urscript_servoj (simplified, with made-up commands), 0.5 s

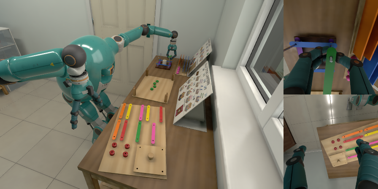R joints 116 122 -67 111 113 -104 -70, 365 -471 251, 0 0 -100, 0 100 0, 126, tips 0 -75 146, 12 74 147, -12 74 147. L joints 99 102 -92 53 -64 79 -25, 444 701 77, 1 0 -100, 100 7 1, 0, tips 0 8 143, 12 -10 145, -12 -8 145. Torso joints 345. Base. Camera 733 -819 666, -30 76 -57, 92 38 3
right: servoj([2.0304, 2.1312, -1.1755, 1.9315, 1.9718, -1.8163, -1.2222])
right: rq_move(0)
right: set_thumb([0.000, -0.075, 0.146])
right: set_index([0.012, 0.074, 0.147])
right: set_middle([-0.012, 0.074, 0.147])
left: servoj([1.7274, 1.7747, -1.6012, 0.9209, -1.1167, 1.3702, -0.4330])
left: rq_move(255)
left: set_thumb([0.000, 0.008, 0.143])
left: set_index([0.012, -0.010, 0.145])
left: set_middle([-0.012, -0.008, 0.145])
set_torso([0.345])
set_base([0.000, 0.000, 0.0000])

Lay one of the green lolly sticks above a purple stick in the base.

left: servoj([1.6809, 1.7603, -1.6116, 0.9226, -1.0832, 1.3185, -0.4405])
left: rq_move(219)
left: set_thumb([0.000, 0.019, 0.145])
left: set_index([0.012, -0.019, 0.147])
left: set_middle([-0.012, -0.019, 0.146])
set_base([0.000, 0.000, -0.0001])
